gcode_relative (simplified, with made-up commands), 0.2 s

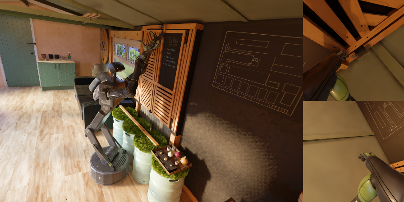R 418 -141 1770, -13 -7 99, 99 -1 13, 96, tips 15 -36 106, 21 130 107, 4 130 108, -13 131 104, -30 123 86. L 305 528 1886, -13 -8 99, -70 -70 -15, 96, tips 15 36 106, 21 -130 107, 5 -128 109, -11 -130 105, -31 -125 83. Base. Camera 800 -1462 1761, -21 91 -37, 96 26 11

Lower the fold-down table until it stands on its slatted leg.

T1 G91 G1 X0.3 Y0.4 Z-0.1
T2 G91 G1 X8.4 Y-8.4 Z-2.7
T2 M100 (middle) 0.2 -0.9 0.2
